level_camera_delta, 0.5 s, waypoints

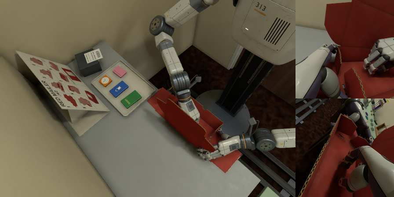R 124 887 343, -16 98 -14, 58 -3 -82, 24, tips 14 28 123, 23 65 124, 6 69 125, -9 41 64, -21 40 58. L 203 884 260, -66 56 51, 70 21 68, 96, tips 11 36 105, 22 -130 107, 4 -130 108, -12 -131 105, -31 -125 83. Base. Camera 1725, -7 88 47, 100 8 0

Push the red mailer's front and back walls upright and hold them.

R497512502502500500504t501498501i501505502m500499500r500500500l500500500 L495479498541508513500t505495506i499502501m500505504r500506505l501504505 B500500500
